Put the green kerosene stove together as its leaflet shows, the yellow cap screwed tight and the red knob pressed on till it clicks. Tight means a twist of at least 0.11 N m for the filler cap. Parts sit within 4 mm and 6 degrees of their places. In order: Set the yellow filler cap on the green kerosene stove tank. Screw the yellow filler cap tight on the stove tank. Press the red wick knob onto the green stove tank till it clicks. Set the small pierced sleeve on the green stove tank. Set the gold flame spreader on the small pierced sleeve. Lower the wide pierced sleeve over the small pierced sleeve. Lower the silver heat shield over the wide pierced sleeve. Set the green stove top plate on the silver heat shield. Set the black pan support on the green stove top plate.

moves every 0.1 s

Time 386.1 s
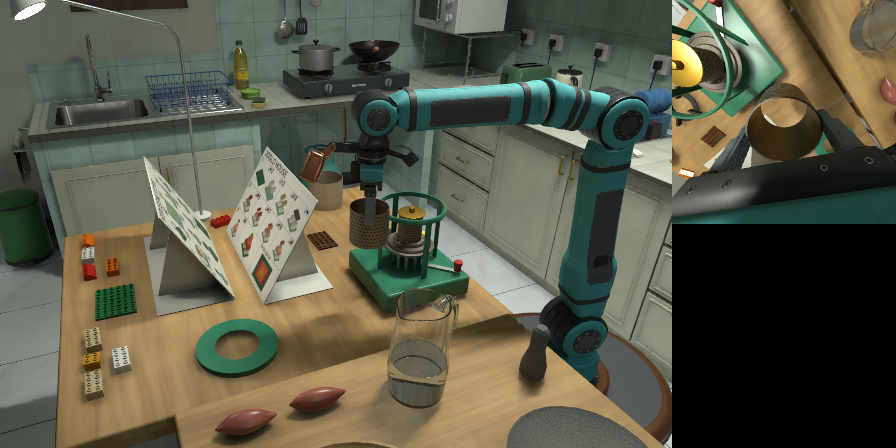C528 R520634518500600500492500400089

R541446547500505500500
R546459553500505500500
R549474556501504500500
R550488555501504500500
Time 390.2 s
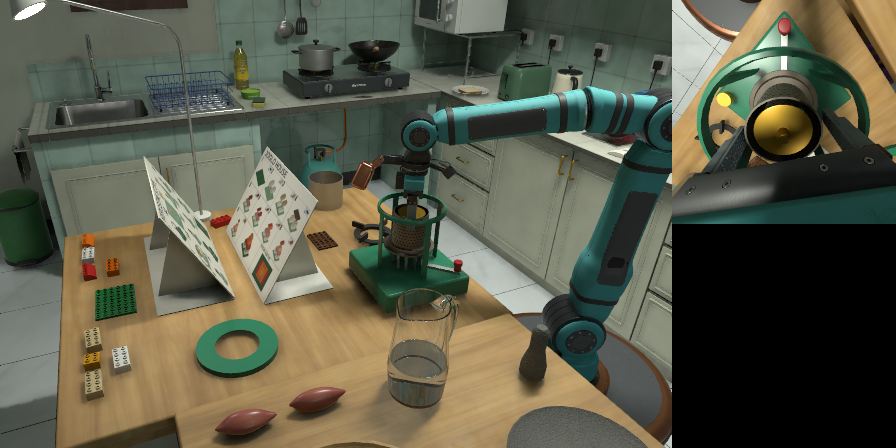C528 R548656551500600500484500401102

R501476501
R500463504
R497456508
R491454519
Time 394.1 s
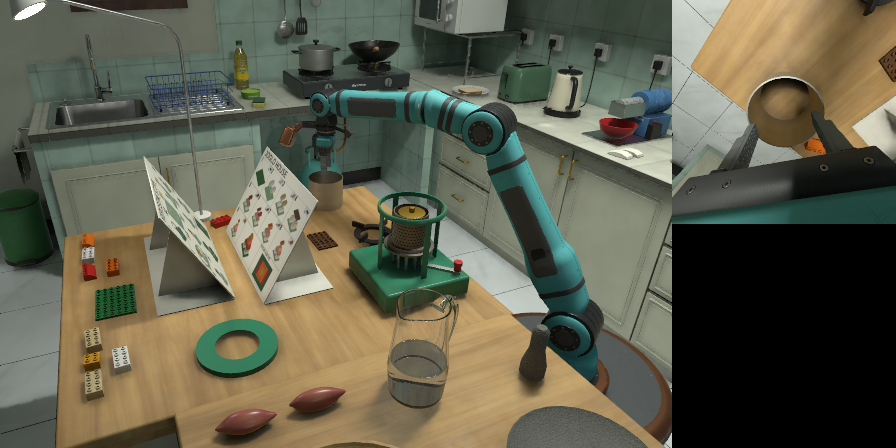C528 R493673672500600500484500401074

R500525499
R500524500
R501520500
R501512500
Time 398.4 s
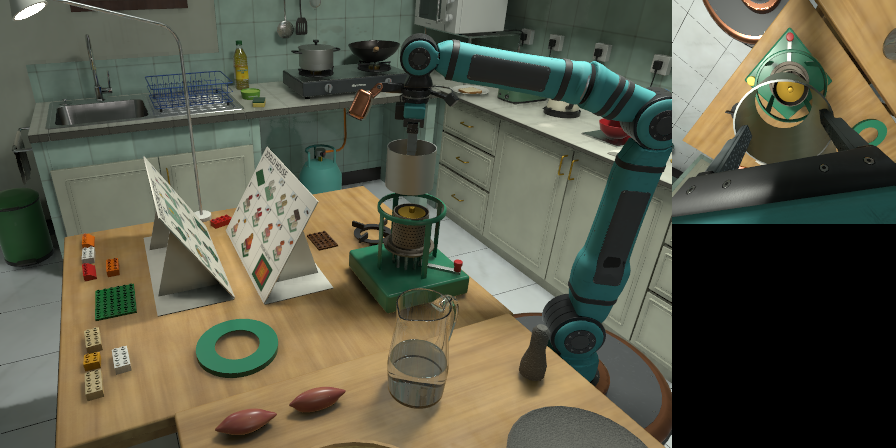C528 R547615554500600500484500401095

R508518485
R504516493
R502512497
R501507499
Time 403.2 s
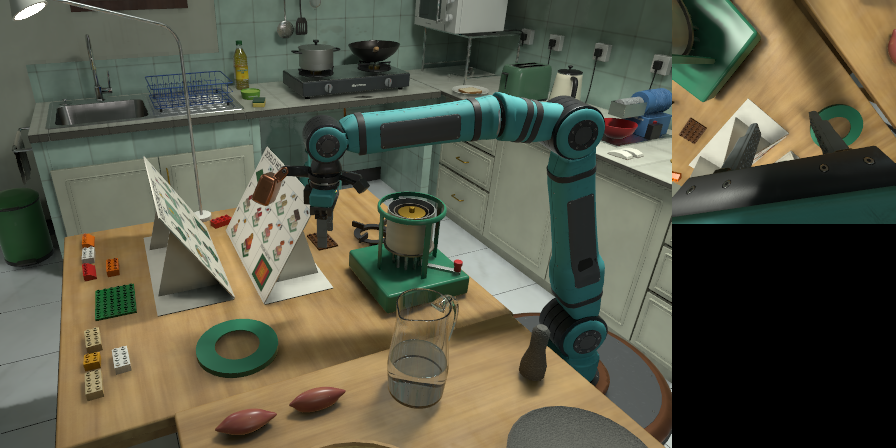C528 R491650510501600500484501401068

R431541476
R432545479
R434547482
R438549487
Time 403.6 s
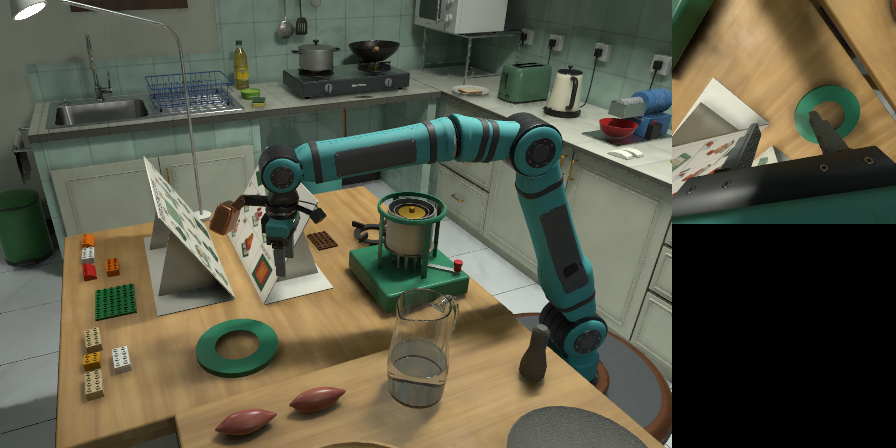C528 R469664503501600500484500401068

R442550491
R451547494
R460542497
R472534499
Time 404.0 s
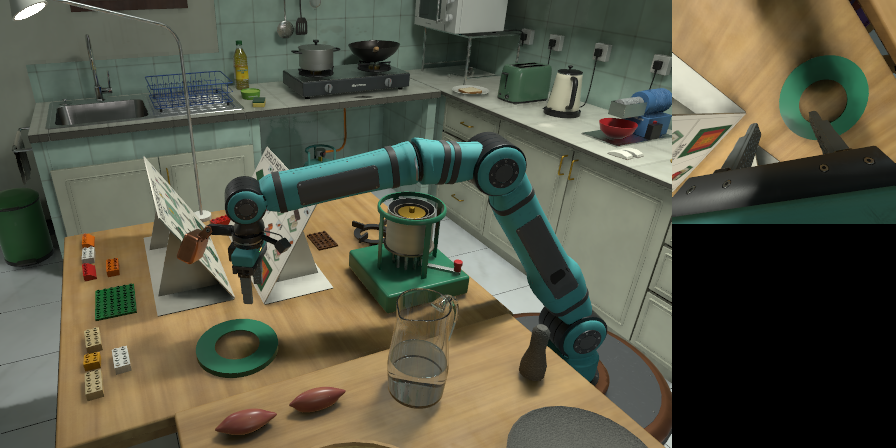C528 R451680501501600500484500401068

R482527500
R491519500
R496514500
R500508500
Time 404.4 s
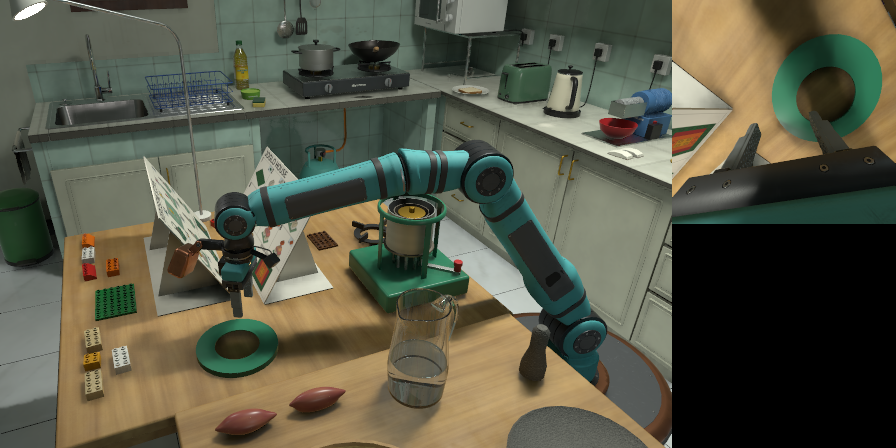C528 R446688501500600500484500401068

R501504500
hold
hold
hold
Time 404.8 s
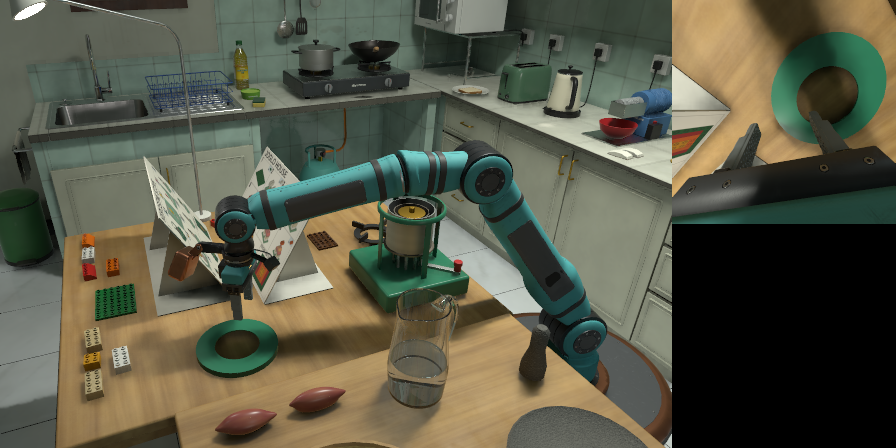C528 R446689501500600500484500401068

R503507499
R505516497
R505526497
R504531498
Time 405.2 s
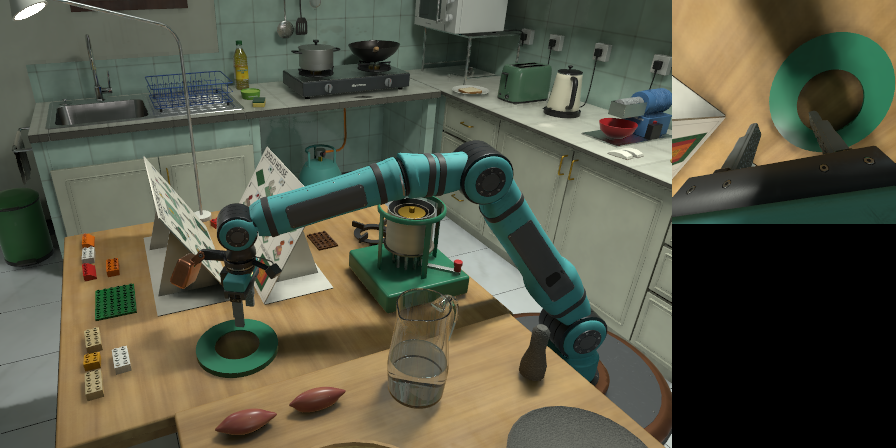C528 R447695500500600500484500401068

R503530499
R502525500
R501515500
R501507500
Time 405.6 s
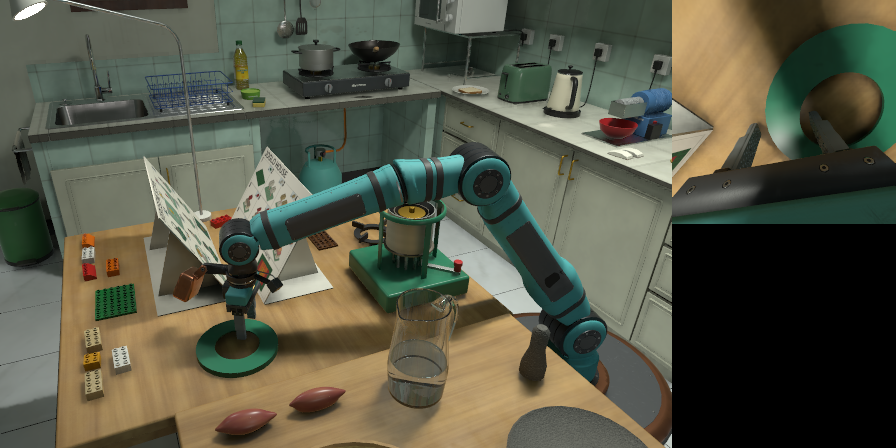C528 R447703500500600500484500401068

hold
hold
hold
R501498500500500500468
hold
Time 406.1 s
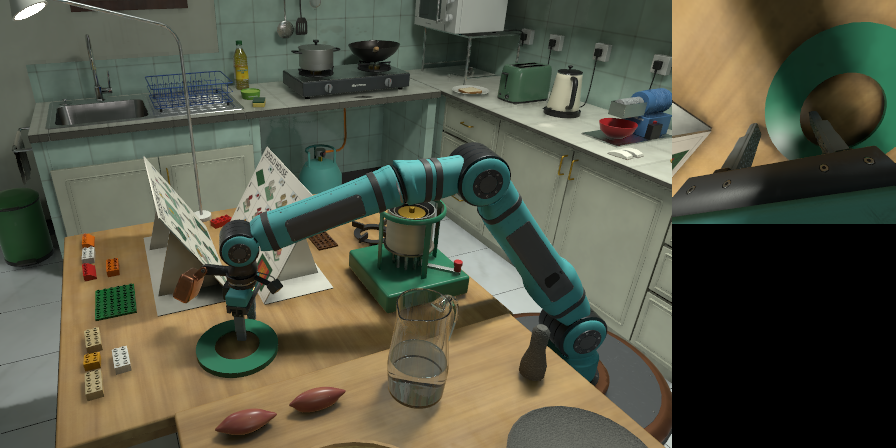C528 R447704500500600500484500401067

hold
hold
hold
hold
R501487500500500501493
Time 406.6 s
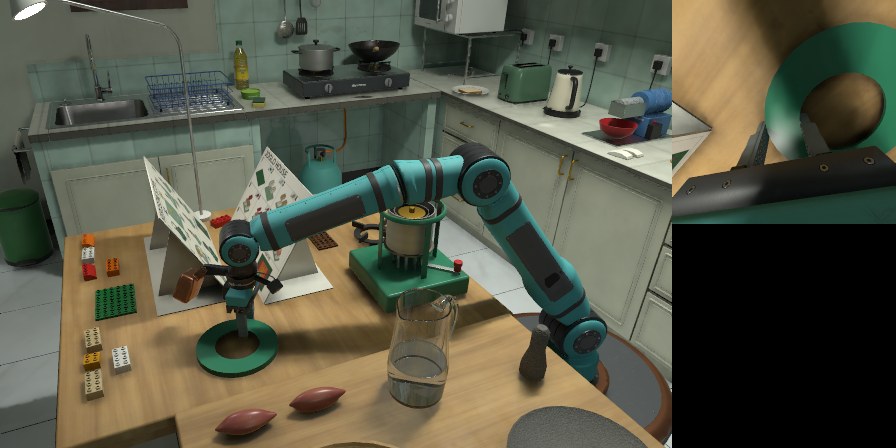C528 R447704500500600500484500401042

R503475500
R508457501
R517445503
R530437506
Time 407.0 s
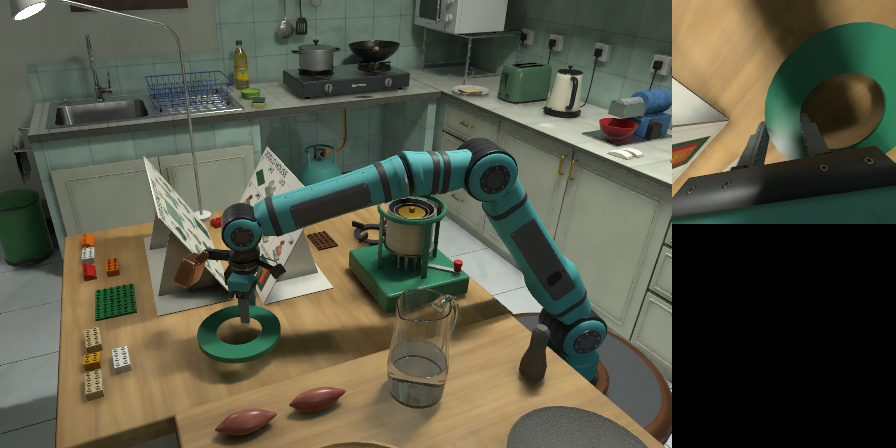C528 R450691500500600500484500401042

R543434508499501500500
R554436511499503500500
R561440514499505500500
R565445517500507500500
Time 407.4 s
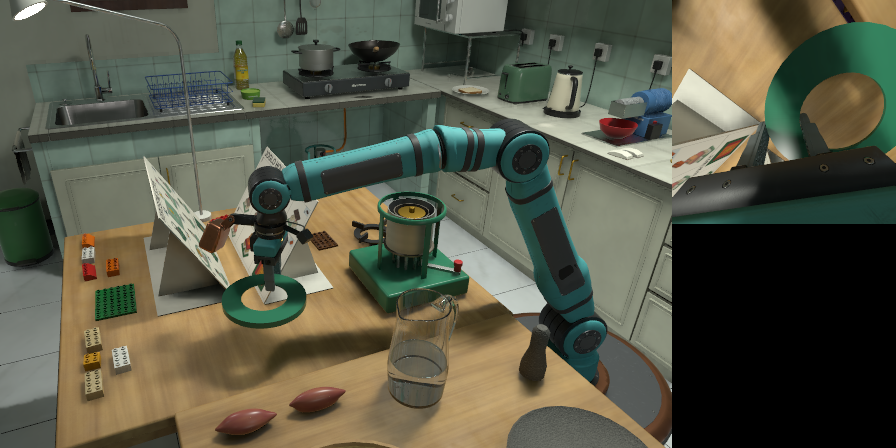C528 R467672504499600500481500402042

R568448519500508499500
R569450522500508499500
R569451524499508500500
R569453527499508500500
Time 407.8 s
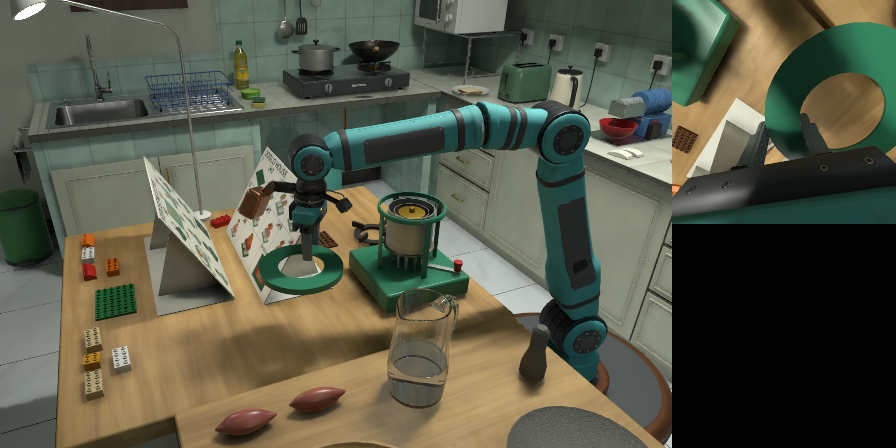C528 R486658510500600500473500404042

R569454529500508500500
R568456532500509500500
R568458535500509500500
R567460539500509500500
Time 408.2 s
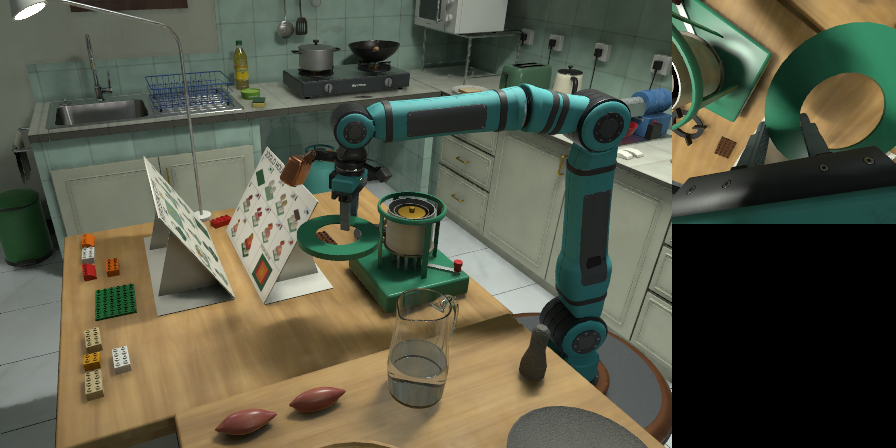C528 R510642521499600500463500407042

R566462543500508500500
R564465547500508499500
R563470551500507499500
R561476556500506500500
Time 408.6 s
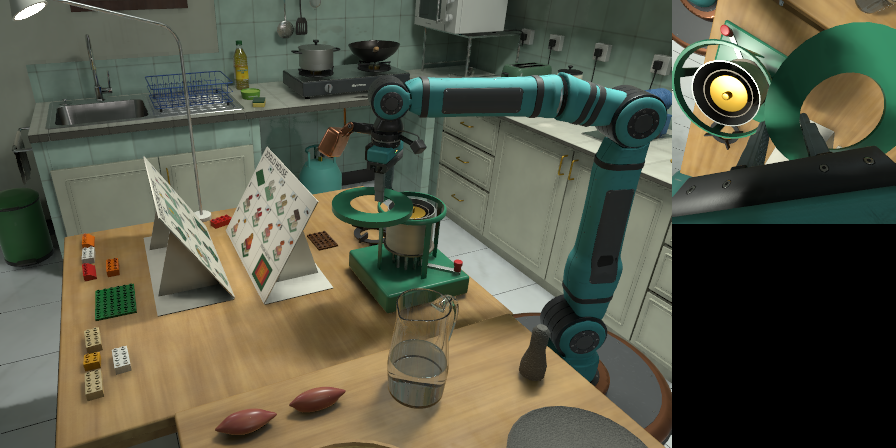C528 R531632536500600500455500411042

R560484559500505500500
R556494561
R552503559500502500500
R544512552
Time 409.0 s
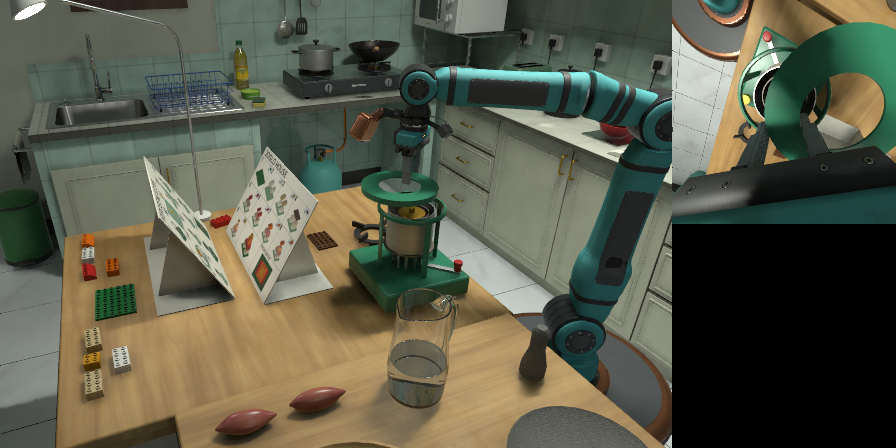C528 R548631555500600499451499413042

R536518543
R526521531
R518521521
R510517512
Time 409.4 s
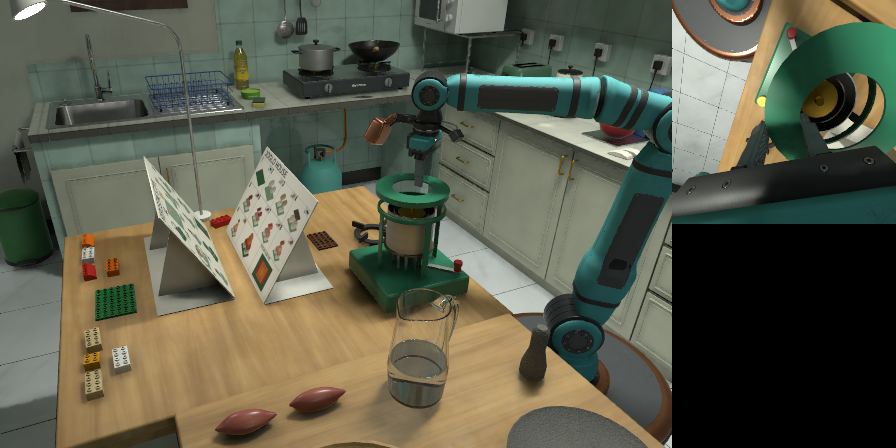C528 R556637565500600500451500413042

R505513506
R502508502
hold
hold
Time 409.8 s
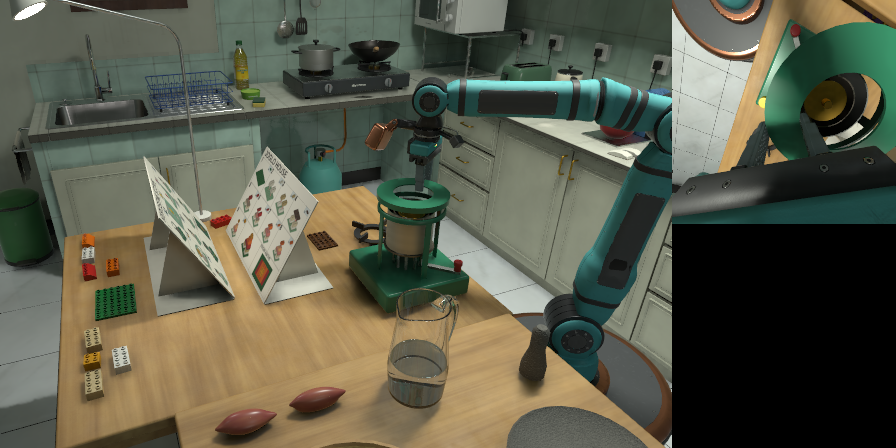C528 R557641566500600500451500413042

hold
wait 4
R501507500
R501515501
R501518501
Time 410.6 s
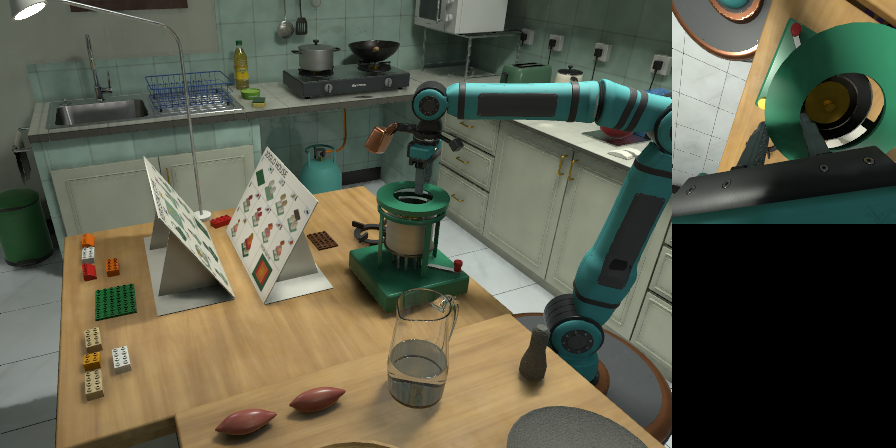C528 R557643566500600500451500413042

R501516501
R501514500
R501511500
R501507500
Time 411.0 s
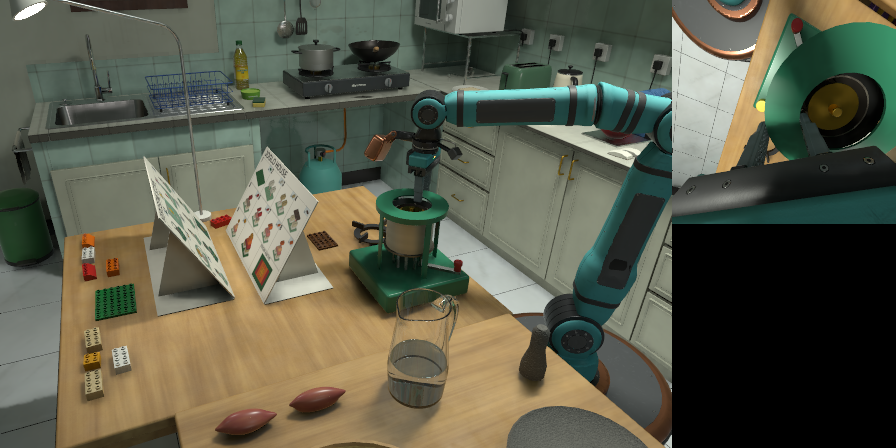C528 R557649566500600500451500413042

hold
hold
hold
R501501500500500500512
hold
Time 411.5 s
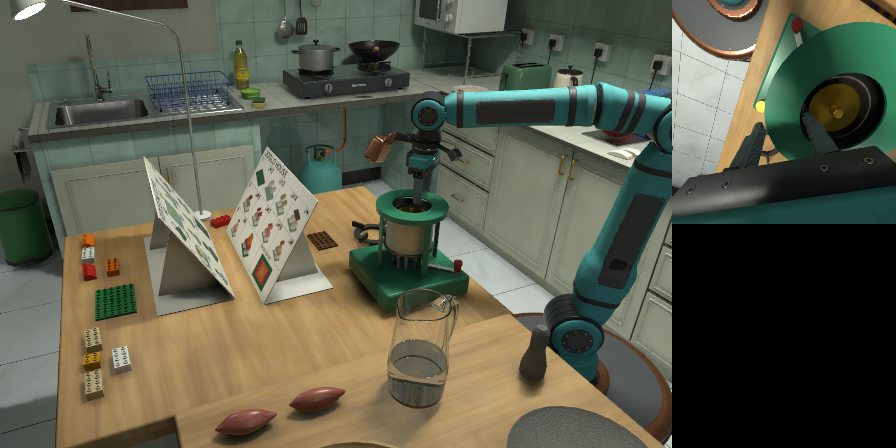C528 R557649566500600500451500413054

hold
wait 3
R501490500
R501480501
R500474506
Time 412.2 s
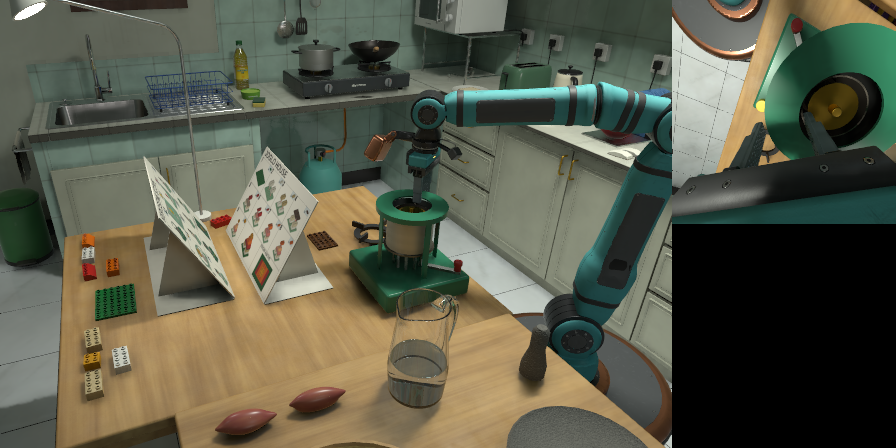C528 R557647566500600500451500413054

R497473515
R491477530500502500500
R486483544500503500500
R481495556500504500500
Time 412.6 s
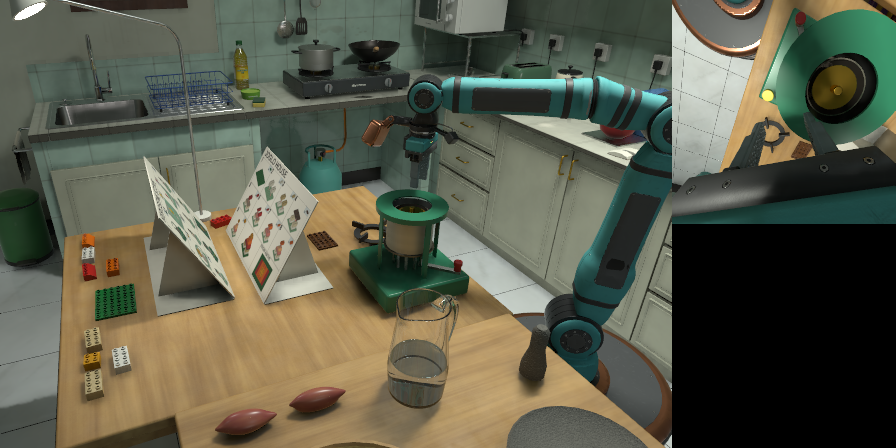C528 R554640574500600500450500413054

R478507562500504500482
R477524562500505500500
R478539558500505500500
R480553550501505500500
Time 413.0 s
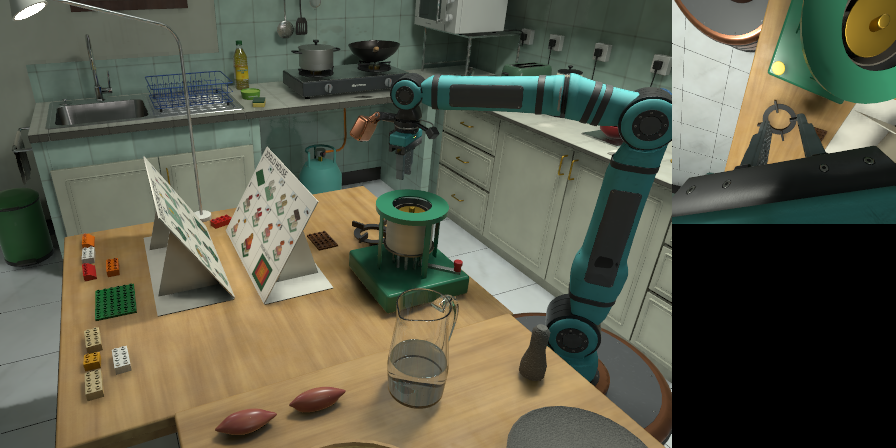C528 R547645593500600499446499416036

R483564541501505500500
R487569531501505501500
R491570522501504501500
R495563514
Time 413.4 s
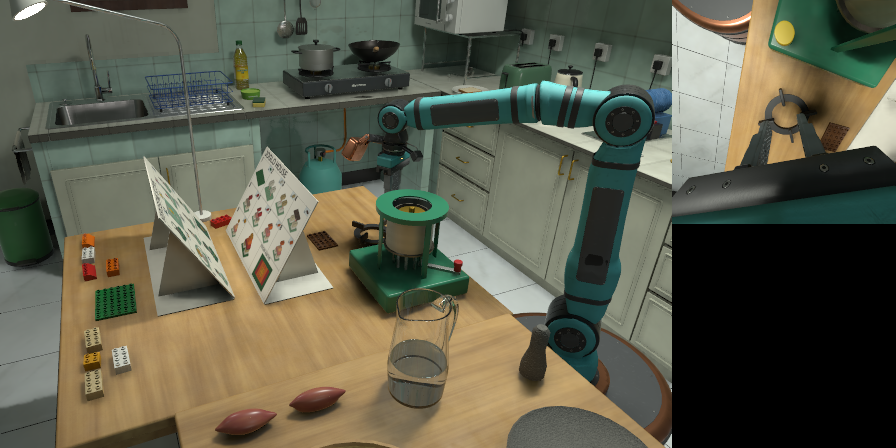C528 R541666605500600499441500419036

R497554507
R499542504
R500531502
R501521501
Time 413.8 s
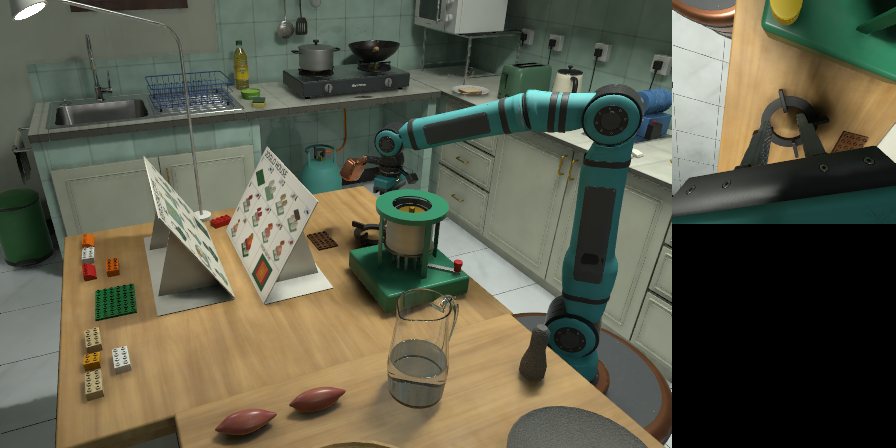C528 R540682607500600500440500420036

R501515500
R501509500
hold
R501501500
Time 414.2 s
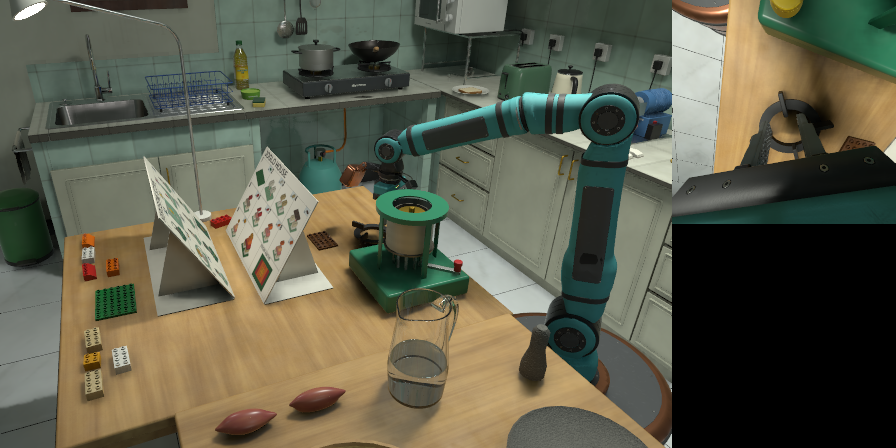C528 R540686607500600500440500420036

hold
hold
hold
R502508499
R502517498
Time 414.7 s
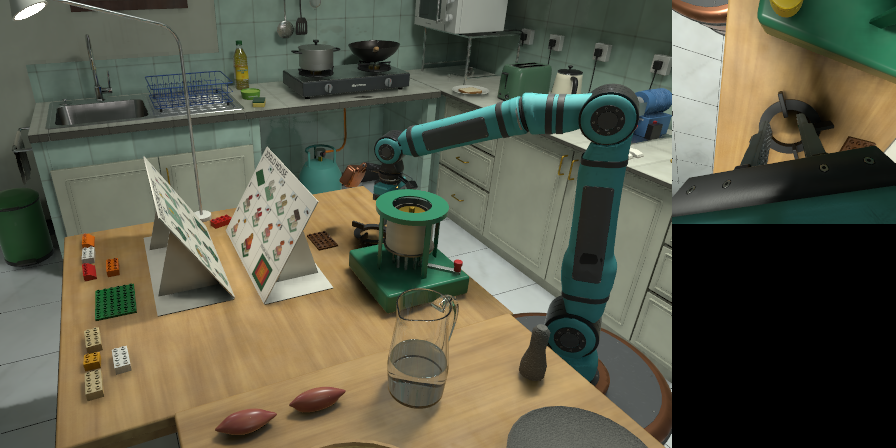C528 R540687607500600500440500420036

R502527498
R502531499
R501529499
R501524500
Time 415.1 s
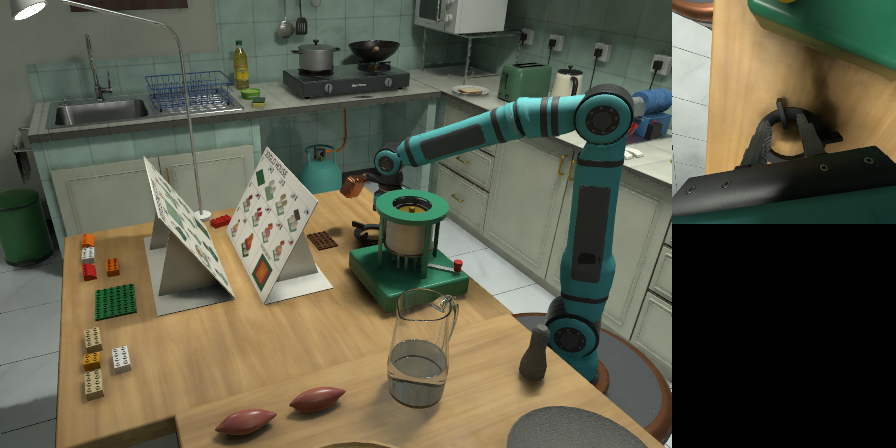C528 R541696606500600500440500420036

R501515500
hold
hold
hold
